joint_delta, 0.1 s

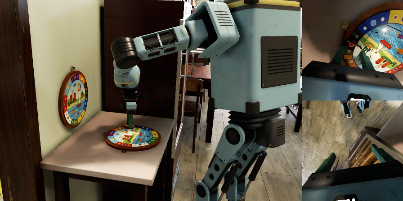R joints 156 9 -138 132 -51 37 -101, 286 -89 330, 0 0 -100, 0 100 0, 110. L joints 64 71 -94 102 67 -56 109, 338 420 38, 0 0 -100, -94 35 0, 48. Torso joints 505. Base. Camera -816 1038 569, 80 -52 -30, -53 -85 4

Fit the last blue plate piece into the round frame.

L498497500497498501501497 B500500500
